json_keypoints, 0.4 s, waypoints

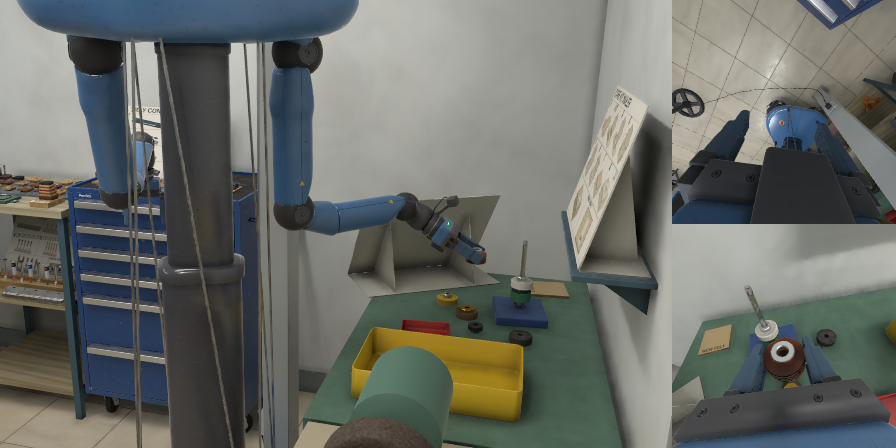R 121 -684 998, -32 -81 -50, -93 37 0, 51. L 523 199 998, 0 0 -100, 0 -100 0, 94. Base. Camera -1531 -89 1568, 95 -13 -28, -13 -99 2
{"right": {"points": [159.5, -587.2, 1057.9, 154.3, -696.9, 997.9, 88.3, -670.9, 997.9]}, "left": {"points": [523.0, 199.2, 1118.5, 522.9, 142.2, 998.5, 522.9, 256.2, 998.5]}, "base": [0.0, 0.0, 0.000]}

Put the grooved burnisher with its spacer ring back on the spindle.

{"right": {"points": [141.7, -651.9, 1126.0, 149.3, -760.5, 1066.5, 87.9, -746.4, 1066.3]}, "left": {"points": [523.0, 199.1, 1118.5, 523.0, 142.1, 998.5, 523.0, 256.1, 998.5]}, "base": [-0.1, 0.2, 0.000]}
